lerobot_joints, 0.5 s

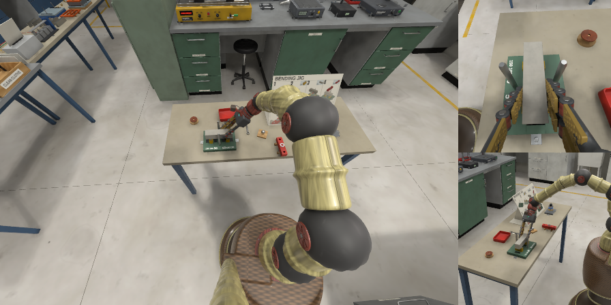R joints -10 12 49 69 -133 -60 -118, 604 278 853, -10 63 -77, 99 17 1, 39. Torso joints 81. Base. Camera 46 200 1557, 51 5 -86, 10 -100 0
{"j1.pos": -9.7, "j2.pos": 11.9, "j3.pos": 49.0, "j4.pos": 68.9, "j5.pos": -132.7, "j6.pos": -59.9, "j7.pos": -118.4, "grip.pos": 30, "t1.pos": 81.1, "forward.pos": 0.0, "left.pos": 0.0, "turn_left.pos": 0.0}

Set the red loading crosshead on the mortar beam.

{"j1.pos": -9.6, "j2.pos": 11.9, "j3.pos": 49.0, "j4.pos": 68.9, "j5.pos": -132.5, "j6.pos": -60.1, "j7.pos": -118.5, "grip.pos": 41, "t1.pos": 81.1, "forward.pos": 0.0, "left.pos": 0.0, "turn_left.pos": 0.0}
